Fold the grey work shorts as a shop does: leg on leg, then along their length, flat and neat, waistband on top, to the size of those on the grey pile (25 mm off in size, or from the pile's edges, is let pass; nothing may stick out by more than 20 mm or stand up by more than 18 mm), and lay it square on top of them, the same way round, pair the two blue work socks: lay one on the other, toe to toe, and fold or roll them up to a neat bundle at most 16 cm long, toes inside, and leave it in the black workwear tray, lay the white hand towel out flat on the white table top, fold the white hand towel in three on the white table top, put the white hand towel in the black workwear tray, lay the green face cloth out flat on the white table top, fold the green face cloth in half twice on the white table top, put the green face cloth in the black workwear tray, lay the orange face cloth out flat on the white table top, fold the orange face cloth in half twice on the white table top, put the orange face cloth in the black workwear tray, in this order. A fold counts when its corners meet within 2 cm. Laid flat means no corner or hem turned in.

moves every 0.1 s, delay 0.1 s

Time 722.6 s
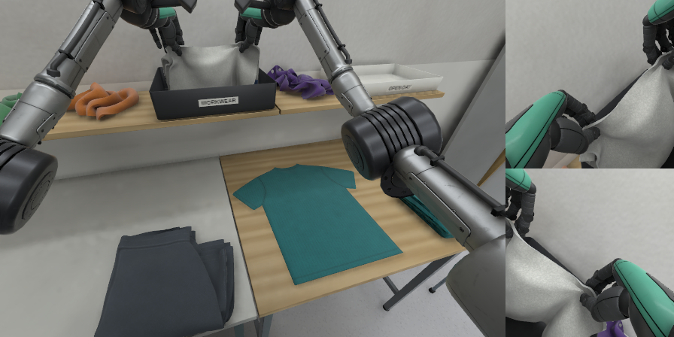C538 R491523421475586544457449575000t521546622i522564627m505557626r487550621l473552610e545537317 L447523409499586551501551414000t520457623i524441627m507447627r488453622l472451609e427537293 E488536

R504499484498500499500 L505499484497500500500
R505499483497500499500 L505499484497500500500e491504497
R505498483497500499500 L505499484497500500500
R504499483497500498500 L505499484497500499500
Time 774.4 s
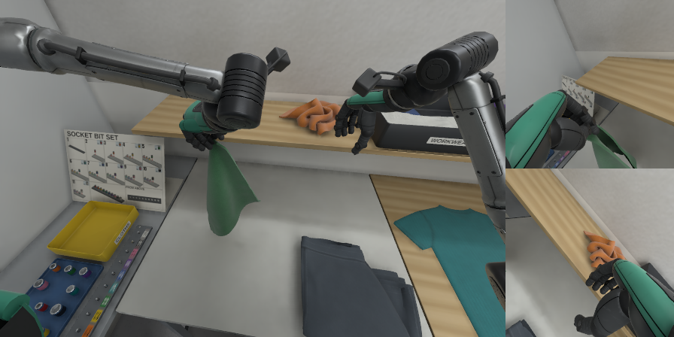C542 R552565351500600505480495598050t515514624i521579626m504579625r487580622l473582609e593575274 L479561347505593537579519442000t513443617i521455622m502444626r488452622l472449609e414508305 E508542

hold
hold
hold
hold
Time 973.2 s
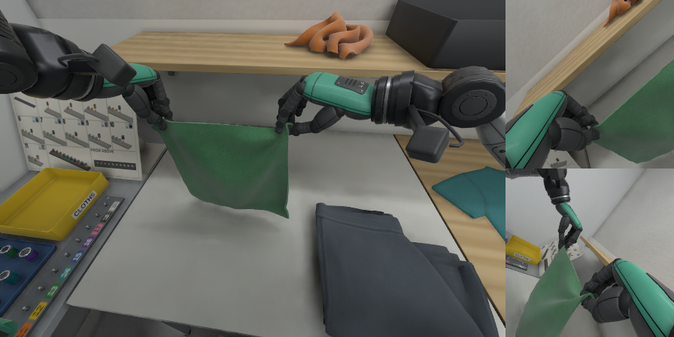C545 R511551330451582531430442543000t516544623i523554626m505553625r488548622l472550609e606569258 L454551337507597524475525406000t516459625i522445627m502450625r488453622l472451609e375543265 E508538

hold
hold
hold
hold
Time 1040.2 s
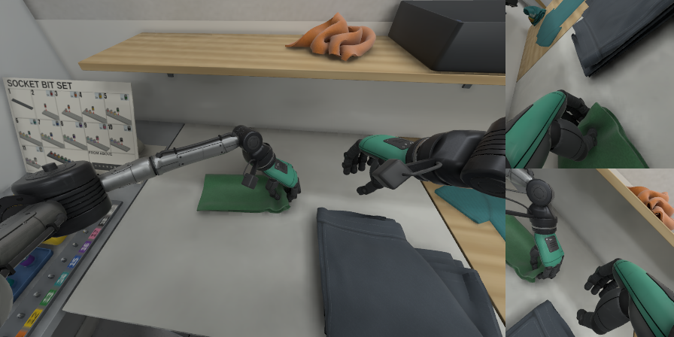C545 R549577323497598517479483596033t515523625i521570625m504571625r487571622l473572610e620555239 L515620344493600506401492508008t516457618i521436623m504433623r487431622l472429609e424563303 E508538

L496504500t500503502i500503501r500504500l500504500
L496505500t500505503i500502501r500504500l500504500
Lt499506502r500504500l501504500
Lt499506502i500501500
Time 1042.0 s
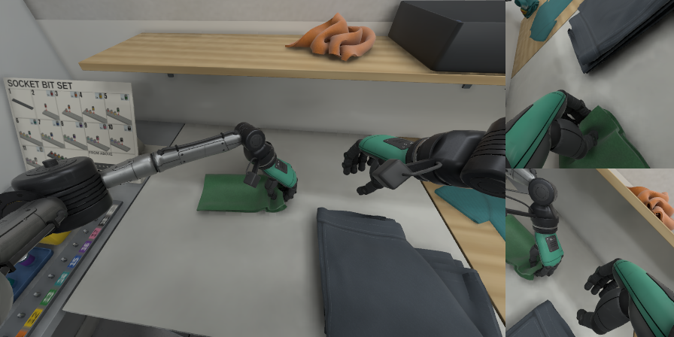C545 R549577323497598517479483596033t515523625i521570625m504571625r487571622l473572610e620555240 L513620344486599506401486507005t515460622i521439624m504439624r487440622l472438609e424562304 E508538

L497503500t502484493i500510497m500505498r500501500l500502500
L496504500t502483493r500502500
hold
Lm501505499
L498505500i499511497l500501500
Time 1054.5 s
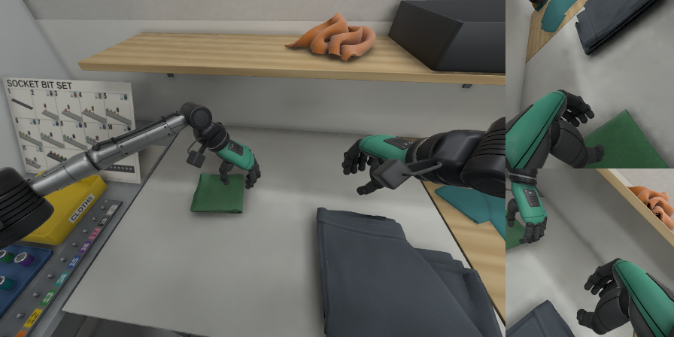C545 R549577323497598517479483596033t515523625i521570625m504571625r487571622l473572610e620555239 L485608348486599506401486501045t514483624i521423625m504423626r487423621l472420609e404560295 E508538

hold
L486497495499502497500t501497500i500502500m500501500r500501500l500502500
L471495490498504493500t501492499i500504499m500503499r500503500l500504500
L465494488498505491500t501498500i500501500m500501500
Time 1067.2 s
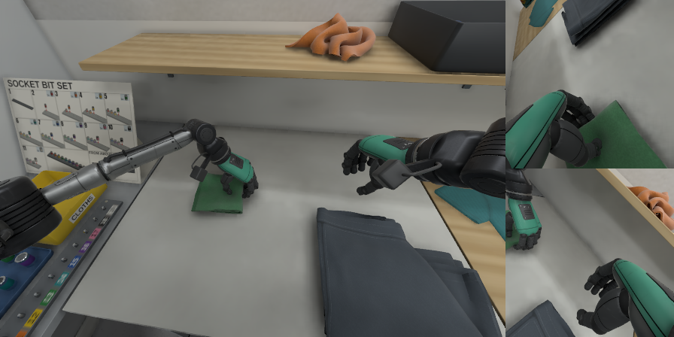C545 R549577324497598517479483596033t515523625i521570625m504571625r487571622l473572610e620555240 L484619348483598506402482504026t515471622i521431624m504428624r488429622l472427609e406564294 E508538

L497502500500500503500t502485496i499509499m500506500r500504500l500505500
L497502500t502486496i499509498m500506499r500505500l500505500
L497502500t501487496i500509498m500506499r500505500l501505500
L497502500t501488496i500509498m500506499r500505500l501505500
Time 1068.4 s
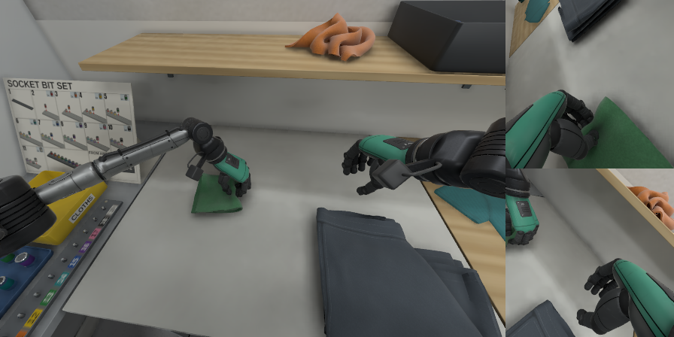C545 R549577324497598517479483596033t515523625i521570625m504571625r487571622l473572610e620555240 L480618349479598506402479504008t516460622i521438625m504437625r487441622l473440609e405563294 E508538

Li500513496
Lt501483493m500508497l500502500
Lr500502499
Li499513496
hold
Lt501482493
Lm501508497
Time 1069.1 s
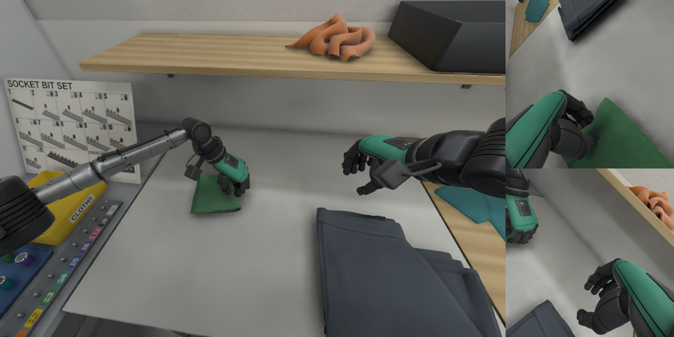C545 R549577324497598517479483596033t515523625i521570625m504571625r487571622l473572610e620555240 L479618349480598506402479504007t516461622i520439625m504438625r487443622l473442609e404563294 E508538

L499498500500500499500i500513495r500502500
L497493500499500497500
L495490500499501496500i500514495m500509497l500501500
L495488501500501496500t501482492
L496487501500500496500
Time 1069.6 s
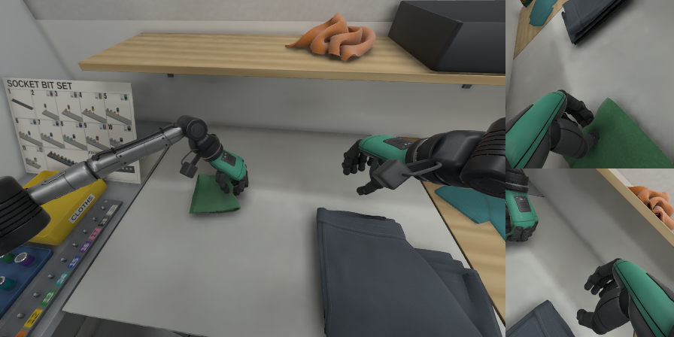C545 R549577323497598517479483596033t515523625i521570625m504571625r487571622l473572610e620555239 L478616348483598506402483505007t517460622i521439625m504439625r487444622l473443609e403562293 E508538

L496487500500500496500t501481492
L496487500499500496500
L497487500499500496500
L498489501500500497500r500502500
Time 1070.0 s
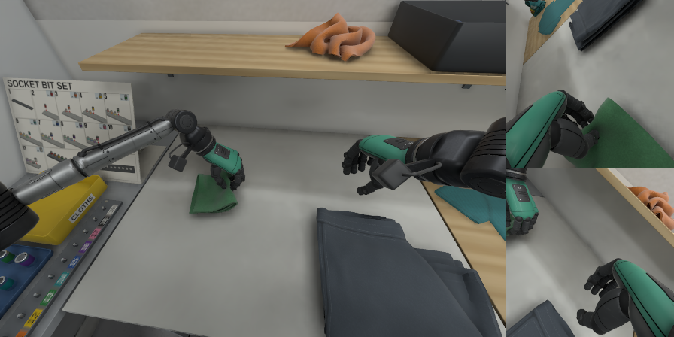C545 R549577323497598517479483596033t515523625i521570625m504571625r487571622l473572610e620555239 L477610349489599506401489505006t517460622i521439625m504439626r487444622l472443609e400561291 E508538

hold
hold
hold
hold
L494490500499500496500
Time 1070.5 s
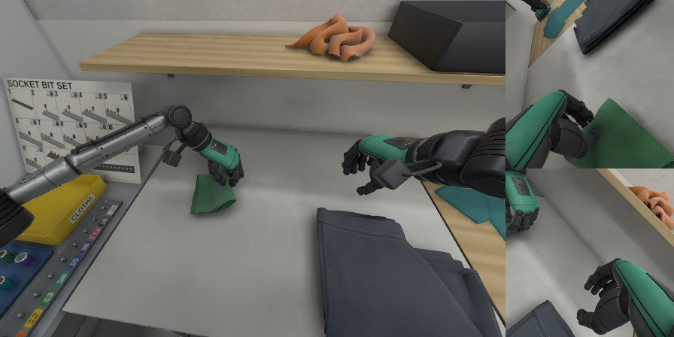C545 R549577323497598517479483596033t515523625i521570625m504571625r487571622l473572610e620555239 L476608349492599506401491505006t517460622i521439625m504439626r487445622l472443609e399561291 E508538

L489480499499499493500
L486476499499499492500
L487476500498499492500
L487476500498499492500i499515495
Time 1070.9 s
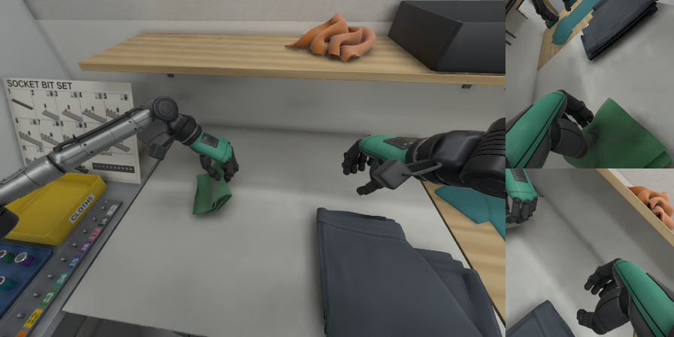C545 R549577323497598517479483596033t515523625i521570625m504571625r487571622l473572610e620555239 L473601349500600504400500505006t517460622i521439625m504439626r487445622l472443609e395559288 E508538

L488477500499499493500l500501500
L492477498499495494500
L496477496498491494500m501509496
L499477495499490494500e487490489
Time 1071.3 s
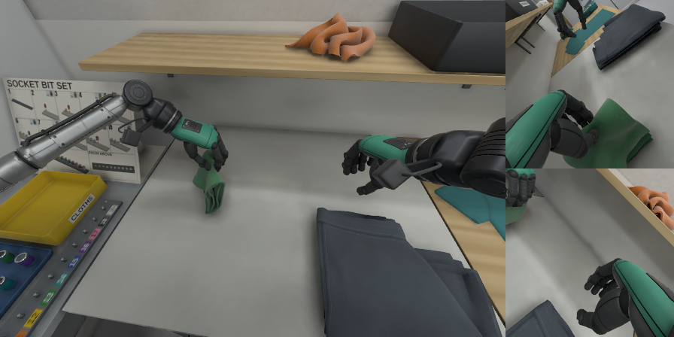C545 R549577323497598517479483596033t515523625i521570625m504571625r487571622l473572610e620555239 L469591348510599503401510501006t516459622i520439626m504439626r487445622l472444609e390557284 E508538

L499478495499489495500
L499477495499489495500
L499477495499489495500
L500476495500488495500
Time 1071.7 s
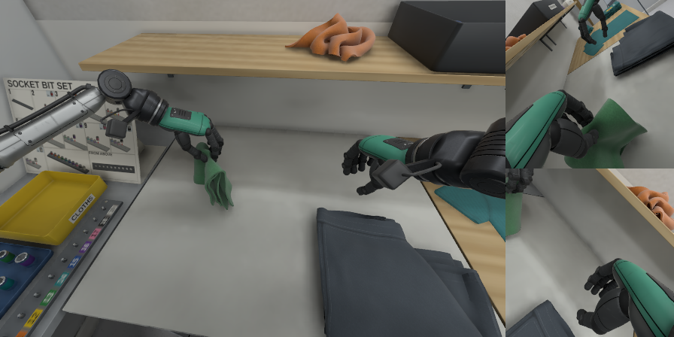C545 R549577324497598517479483596033t515523625i521570625m504571625r487571622l473572610e620555239 L468581346518598504403518485006t516459622i520439626m505439626r487445622l472444609e385552280 E508538

L502475494501487495500
L503474493502487495500
L503474493503487496500
L502474494503487496500
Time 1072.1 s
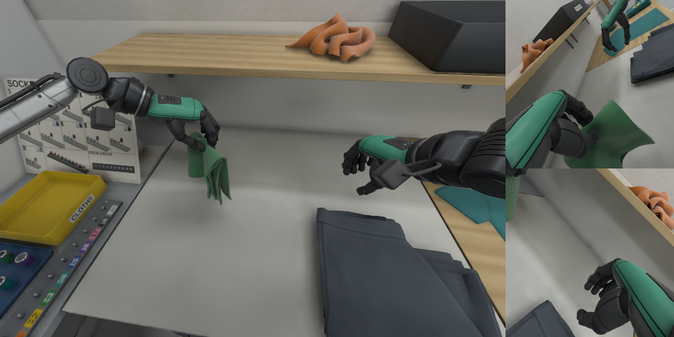C545 R549577324497598517479483596033t515523625i521570625m504571625r487571622l473572610e620555239 L469570344524597509409525467006t515459622i520439626m505439626r487445622l472444609e380548274 E508538

L502475494502487496500
L503475494502487496500
L503474493502486496500
L503474493503486496500
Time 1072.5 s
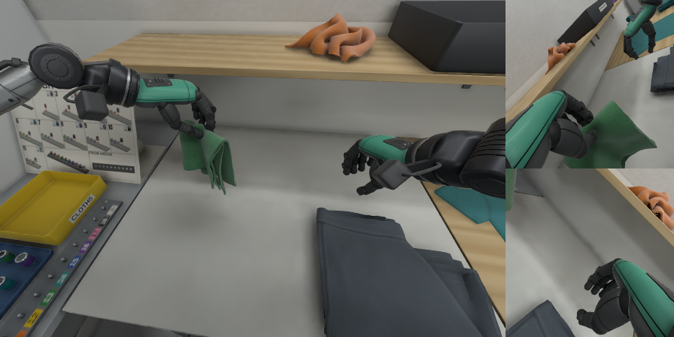C545 R549577324497598517479483596033t515523625i521570625m504571625r487571622l473572610e620555239 L470559342527595517419532451006t514459622i520439626m505438626r487445622l472444609e376543269 E508538

L503475493503487496500
L503474494502487495500
L503474494502486496500
L503472495503487497500
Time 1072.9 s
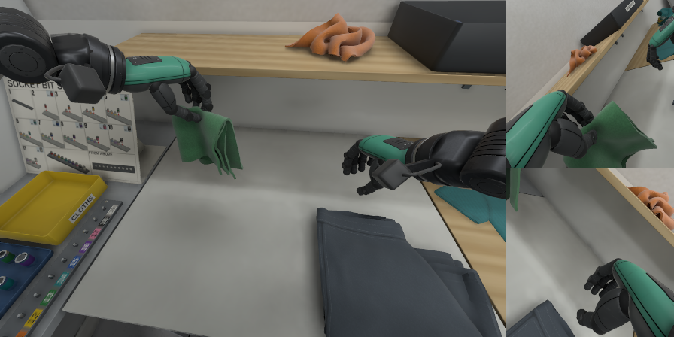C545 R549577324497598517479483596033t515523625i521570625m504571625r487571622l473572610e620555240 L472547339528592526433539437005t514459622i520439626m505438626r487445622l472444609e375539266 E508538

L504469495504487498500
L505468496504487498500e508497517
L505468496503488498500
L505468496503488498500
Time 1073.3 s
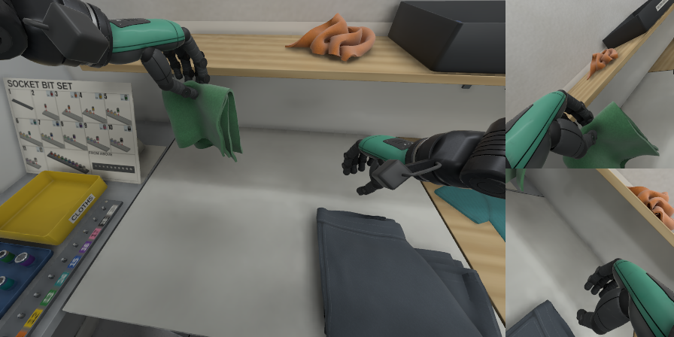C545 R549577324497598517479483596033t515523625i521570625m504571625r487571622l473572610e620555240 L473534337526590536448545427005t513459622i520439626m505438626r487445623l472444609e377538271 E508538

L505468496504487498500m500510496
L505468496504487498500
L505468496504488498500
L505468496504488498500t505482493
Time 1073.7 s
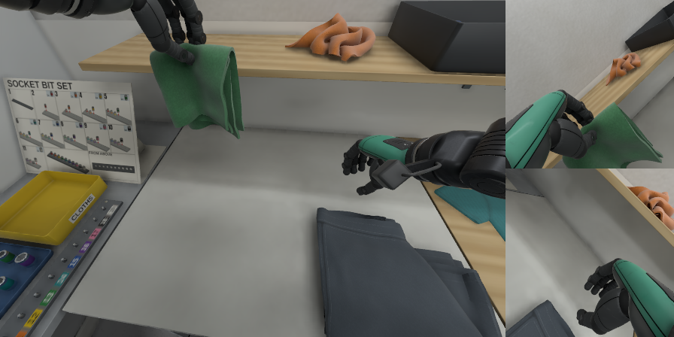C545 R549577323497598517479483596033t515523625i521570625m504571625r487571622l473572610e620555239 L475520336521587545464550421005t513459622i520439626m505438627r487444623l472444609e384536282 E508538

L505468497504488499500i500515495
L505469501504489499500
L504470505503491500500m500511495l500501500e521478516
L504470507503492500500t505481492i499515494r501503499
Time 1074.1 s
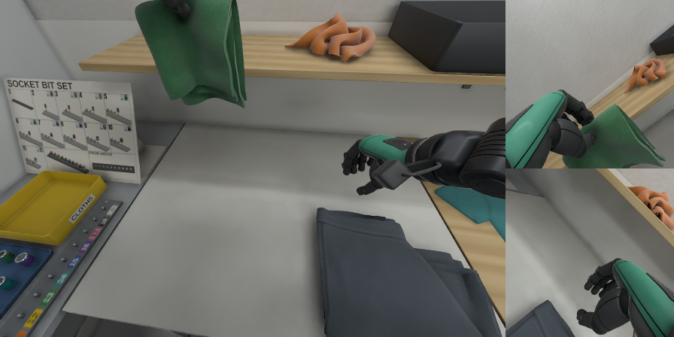C545 R549577324497598517479483596033t515523625i521570625m504571625r487571622l473572610e620555240 L477507335515584553479555419005t513459622i521440626m505438627r487444623l472444609e394529293 E508538

L504470508503493500500m500512495
L505470508503493499500
L505470508504492499500
L505470507504492500500
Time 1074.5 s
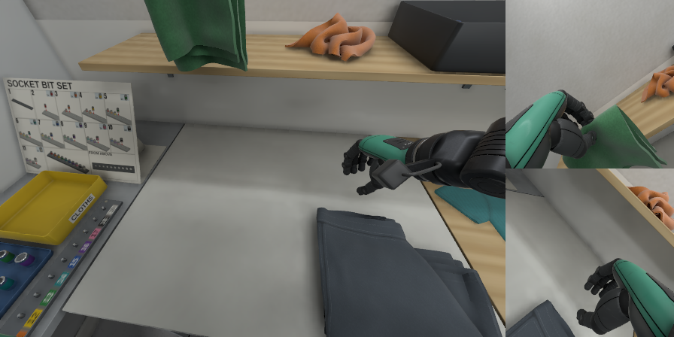C545 R549577323497598517479483596033t515523625i521570625m504571625r487571622l473572610e620555239 L479493339509582557488558419005t512459622i520440626m505438627r487445623l472445609e403519298 E508538

L504472506503493500500
L503483504
hold
L499500500501499500500
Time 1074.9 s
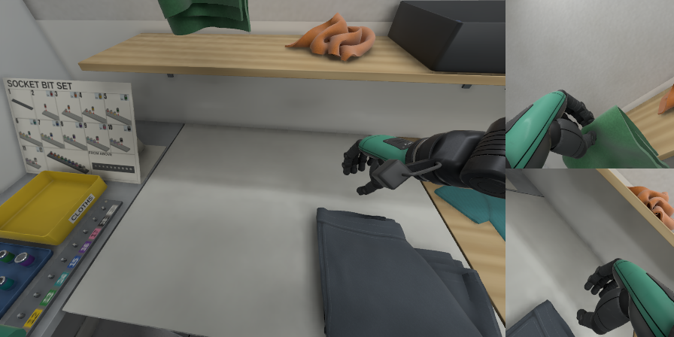C545 R549577323497598517479483596033t515523625i521570625m504571625r487571622l473572610e620555240 L480482341504579561496561421005t512459622i520440626m505438627r487445623l472445609e410512300 E508538

L499500500
hold
hold
hold
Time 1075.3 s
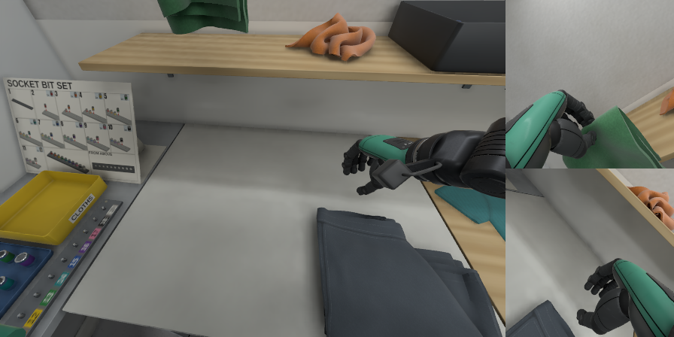C545 R549577323497598517479483596033t515523625i521570625m504571625r487571622l473572610e620555239 L480482342503579561496561421005t512459622i520440626m505438627r487445623l472445609e411512300 E508538

hold
hold
hold
hold
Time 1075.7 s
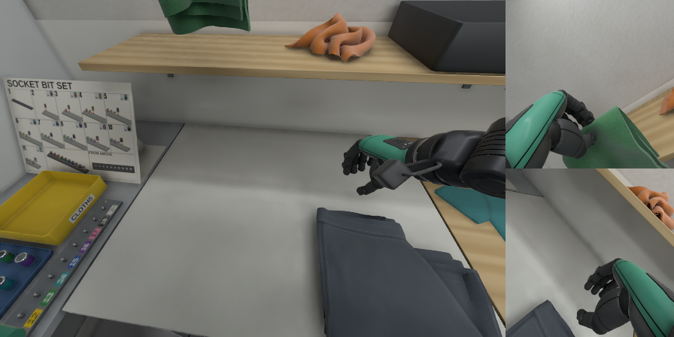C545 R549577323497598517479483596033t515523625i521570625m504571625r487571622l473572610e620555239 L480482342503579561496561421005t512459622i520440626m505438627r487445623l472445609e410512300 E508538

B499499500
B497494500
B492486500
R502499498500499501500 B487477501
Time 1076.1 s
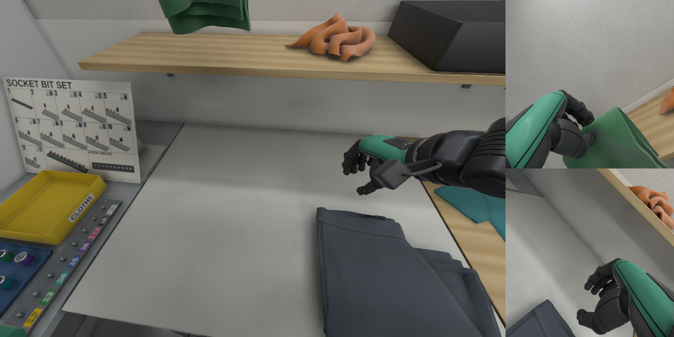C545 R549577323497599517479483596033t515523625i521570625m504571625r487571622l473572610e621555239 L480483342503579561496561421005t512459622i520440626m505438627r487445623l472445609e411512300 E508538

R504499497 B484470501
B481465501
B479462501
B478460501
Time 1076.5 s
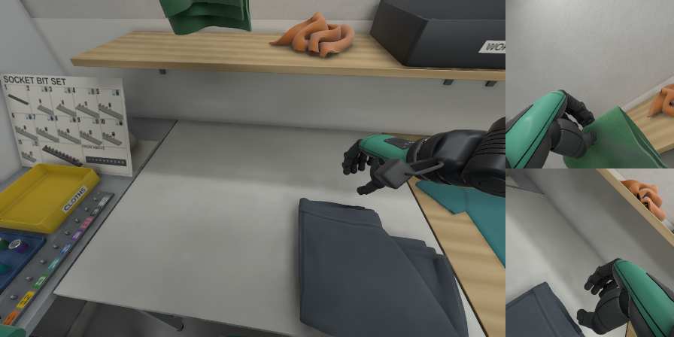C545 R549577324496598517479483596033t515523625i521570625m504571625r487571622l473572610e620555239 L480482342503579561496561421005t512459622i520440626m505438627r487445623l472445609e410512300 E508538

B478459501
B479461501
B481465501
B483471501
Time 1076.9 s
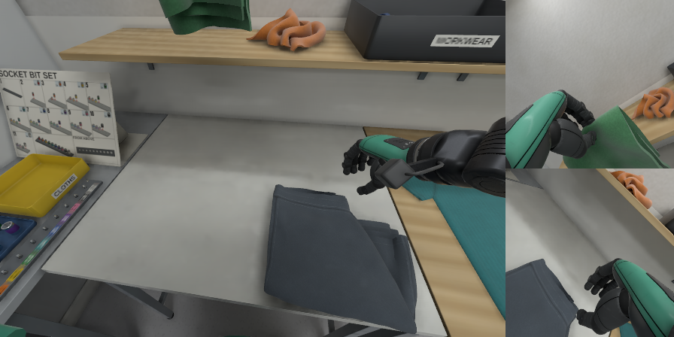C545 R549577324496598517479483596033t515523625i521570625m504571625r487571622l473572610e620555239 L480482342503579561496561421005t512459622i520440626m505438627r487445623l472445609e410512300 E508538

B487478501
B492486501
B497493500
B500493498
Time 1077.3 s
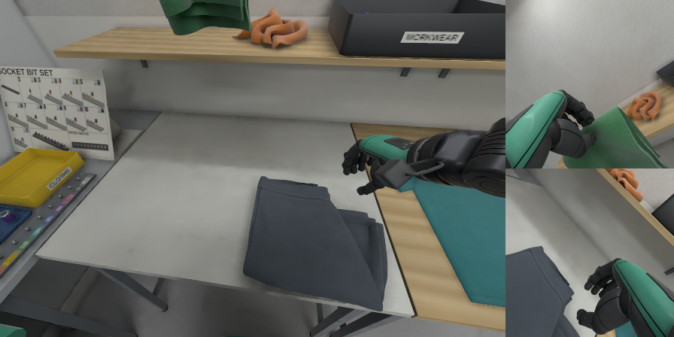C544 R548577324496598517479482596033t515523625i521570625m504571625r487571622l473572610e620555240 L480482342503579561496561421005t512459622i520440626m505438627r487445623l472445609e410512301 E508538

B501485496
B501474494
B501464491
B501456488
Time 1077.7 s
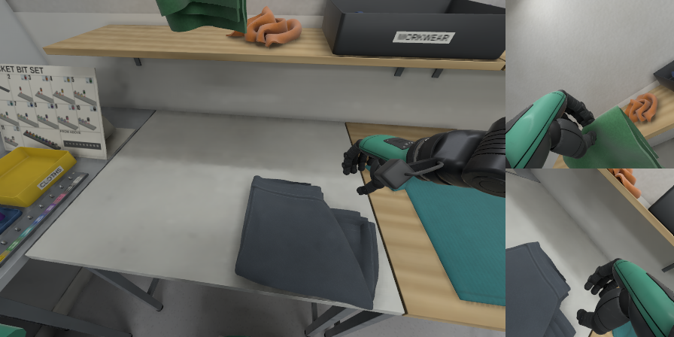C545 R549577323497599517478483596033t515523625i521570625m504571625r487571622l473572610e622555239 L480483342504579561497561421005t512459622i520440626m505438627r487445623l472445609e412512300 E508538

B501450487
B501447486
B501446486
B501446486
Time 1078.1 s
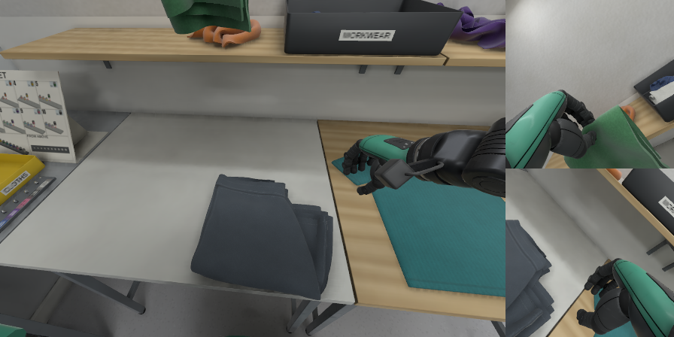C545 R549577323496598517479483596033t515523625i521570625m504571625r487571622l473572610e620555239 L480483342503579561496561421005t512459622i520440626m504438627r487445623l472445609e410512300 E508538

B501449487
B501455488
B501463490
B501472493
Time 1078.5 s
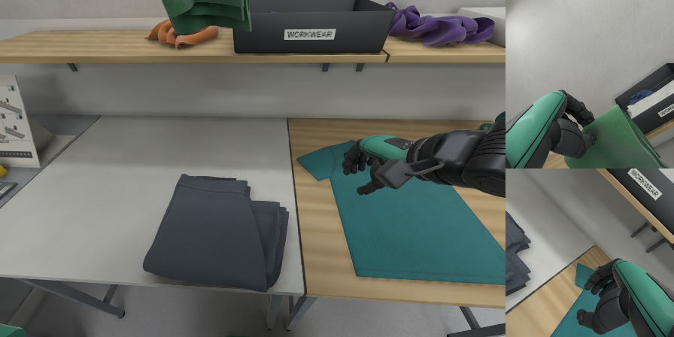C545 R548577324496598517479482596033t515523625i521570625m504571625r487571622l473572610e619555239 L480482342503579561496561421005t512459622i520440626m504438627r487445623l472445609e409512300 E508538

B501482495
hold
hold
hold
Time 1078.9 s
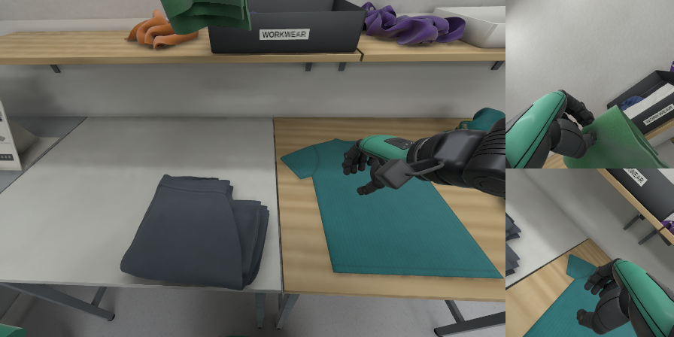C545 R548577324496598517479482596033t515523625i521570625m504571625r487571622l473572610e619555239 L480482342503579561496561421005t512459622i520440626m504438627r487445623l472445609e409512300 E508538

hold
hold
hold
hold
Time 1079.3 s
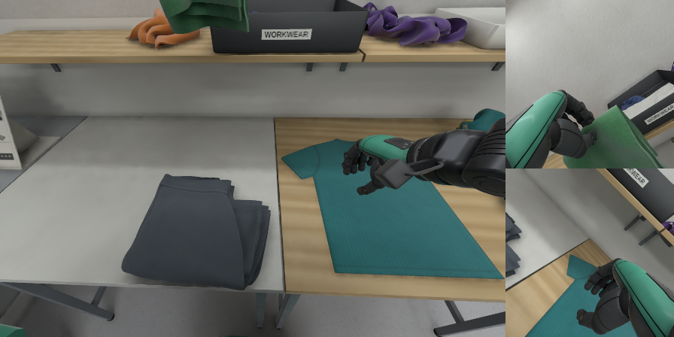C545 R549577323496598517479483596033t515523625i521570625m504571625r487571622l473572610e620555239 L480482342503579561496561421005t512459622i520440626m504438627r487445623l472445609e410512300 E508538

hold
hold
hold
hold
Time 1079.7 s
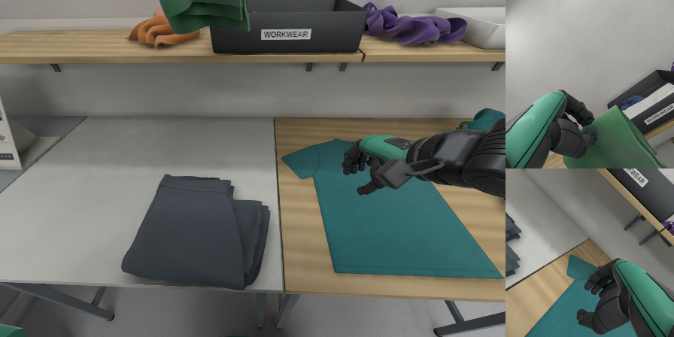C545 R549577323496598517479483596033t515523625i521570625m504571625r487571622l473572610e621555239 L480482342503579561496561421005t512459622i520440626m504438627r487445623l472445609e411512300 E508538

E500490
E500465
E500434
E500413
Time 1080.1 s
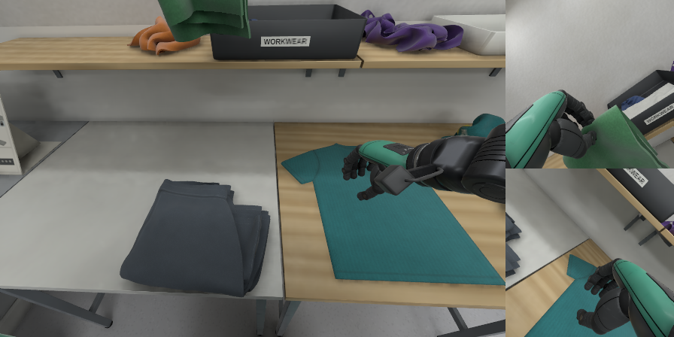C542 R549578323496598517479483596033t515523625i521570625m504571625r487571622l473572610e620555239 L480483341503579561496561421005t512459622i520440626m504438627r487445623l472445609e410513300 E508535

E500412
E500434
hold
hold
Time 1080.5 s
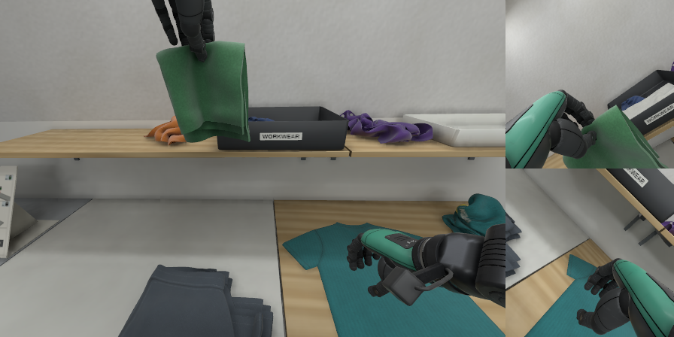C522 R548584321496598517478483596033t515523625i521570625m504571625r487571622l473572610e620562236 L480490338503579561497561421005t512459622i520440626m504438627r487445623l472445609e410519297 E508515

hold
hold
hold
hold
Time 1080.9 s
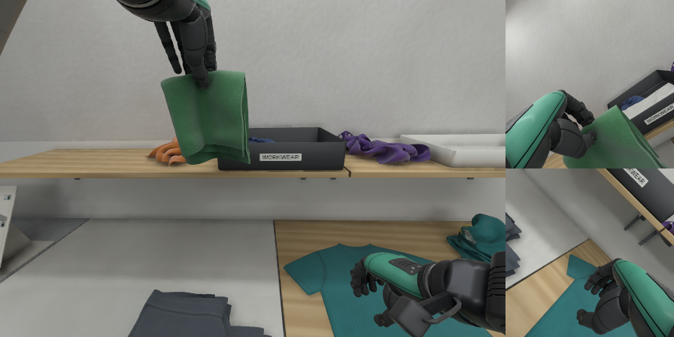C519 R548586320496598517478483596033t515523625i521570625m504571625r487571622l473572610e620563236 L480491338503579561497561421005t512459622i520440626m504438627r487445623l472445609e410520296 E508512

L501499501
L504497511
L507495521
L509495525
L510495525500499500500
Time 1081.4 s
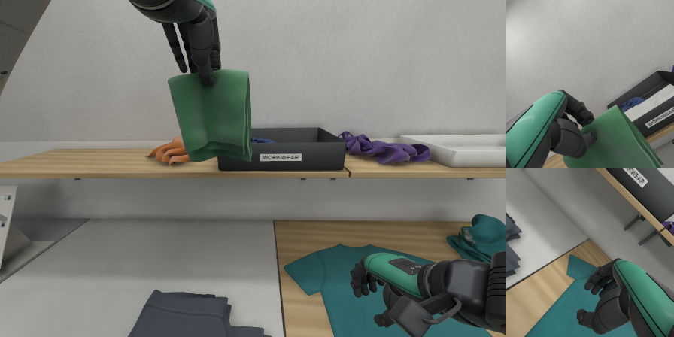C519 R548585320496598517478483596033t515523625i521570625m504571625r487571622l473572610e620563236 L481490343503579561497561421005t512459622i520440626m504438627r487445623l472445609e412520297 E508512

L509494525
L509494524
L509494525500500500500
L509494525
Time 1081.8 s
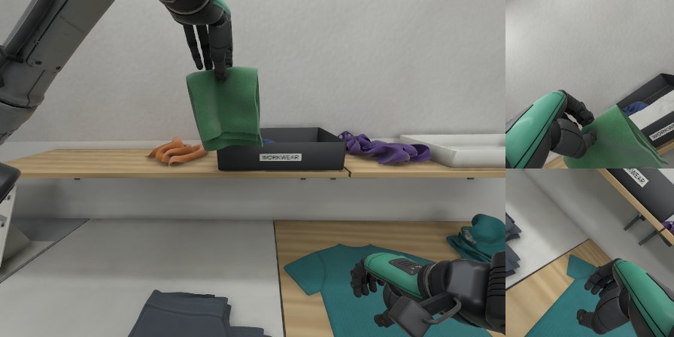C519 R548586320496598517478483596033t515523625i521570625m504571625r487571622l473572610e620563236 L485487354502580560497560420005t512459622i520440626m504438627r487445623l472445609e418519299 E508512

L509494525e513494502
L509495525e511494501
L509497525
L508498525500500500500
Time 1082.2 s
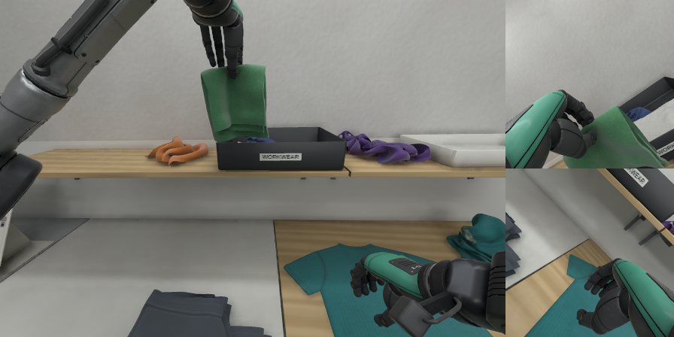C519 R548585320496598517478483596033t515523625i521570625m504571625r487571622l473572610e620563236 L489485365502580560497560420005t512460622i520440626m504438627r487445623l472445609e424516300 E508512

L507500525
L508500525
L508500526500500499500
L508500526
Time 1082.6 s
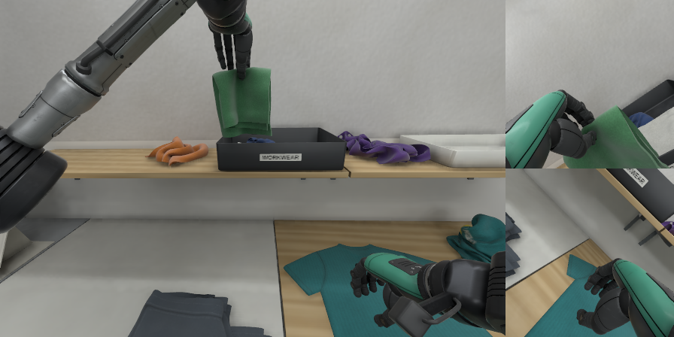C519 R548586320496598517478483596033t515523625i521570625m504571625r487571622l473572610e620563236 L493485377502581559497559419005t512460622i520440626m504438627r487445623l472445609e431516302 E508512

L507500525500500500500
L507500525
L508500525500500500500
L508501524
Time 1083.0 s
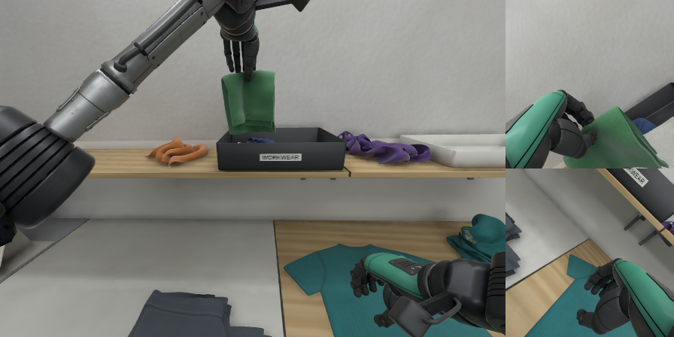C519 R548586320496598517478483596033t515523625i521570625m504571625r487571622l473572610e620563236 L496485388502582558497558419005t512460622i520440626m504438627r487445623l472445609e439514302 E508512

L505504518500499500500
L503508511
L501510508
L500511508
